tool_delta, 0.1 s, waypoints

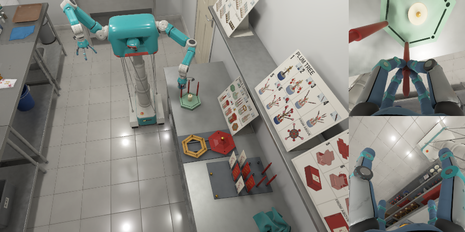R -706 1167 1476, 0 100 0, 99 0 16, 126, tips 0 -73 123, 72 0 123, 0 72 123, -72 0 123. L 66 1430 1347, -3 100 0, 63 2 -78, 8, tips 0 10 122, 11 0 122, 0 -11 122, -10 0 123. Base. Camera 2451, 0 81 59, 100 0 0

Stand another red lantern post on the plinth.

R500500500 L501500501499501500492t500484489i481498488m501523484r519498488 B500500500
